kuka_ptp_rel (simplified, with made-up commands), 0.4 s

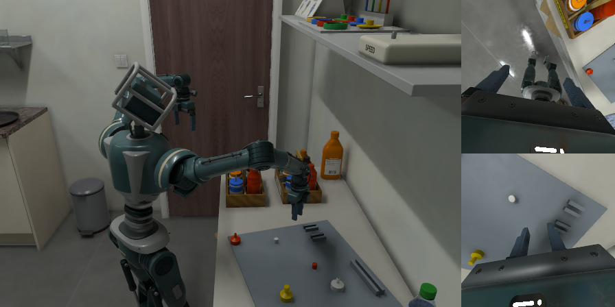R joints -40 123 10 92 117 -58 -89, 436 -471 140, 1 -1 -100, 99 13 1, 36. L joints 135 36 -96 108 131 -98 74, 334 114 415, 0 0 -100, 0 -100 0, 110. Torso joints 498. Base. Camera -642 -1172 982, 64 65 -41, 71 -71 -1

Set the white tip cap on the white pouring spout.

R: PTP_REL {A1 1.47, A2 -0.50, A3 -8.75, A4 14.02, A5 -9.27, A6 11.62, A7 26.54}
L: PTP_REL {A1 -0.04, A2 -0.02, A3 -0.03, A4 -0.07, A5 -0.03, A6 -0.01, A7 -0.06}
